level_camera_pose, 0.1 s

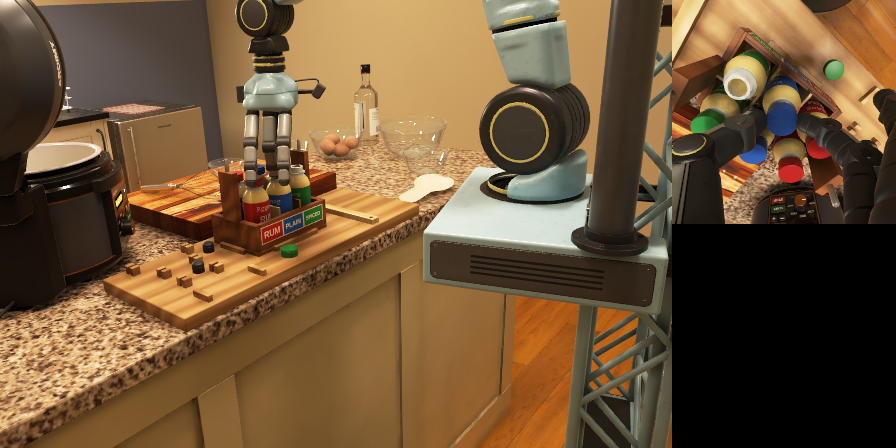R -130 289 1143, -1 100 -2, -8 -2 -100, 28, tips 0 -29 176, 30 95 176, 0 22 178, -30 95 176. Camera 470, -2 34 94, 100 5 0
R467572536499600498492498400028t500500500i500500500m500500500r500500500

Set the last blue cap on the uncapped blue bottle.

R468572536499600498492498400013t500514496m500480492
